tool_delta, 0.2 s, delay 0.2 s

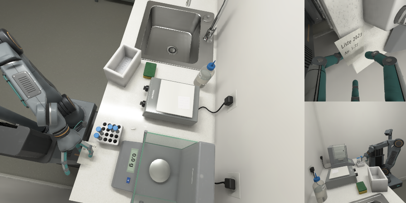R -257 783 53, 32 79 -52, 44 -61 -65, 86, tips 0 -36 147, 31 18 146, -71 41 147. Camera 809, 7 92 39, 100 -8 0

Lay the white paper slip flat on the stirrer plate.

R500510488500500500500t500501500i499500500m501499501
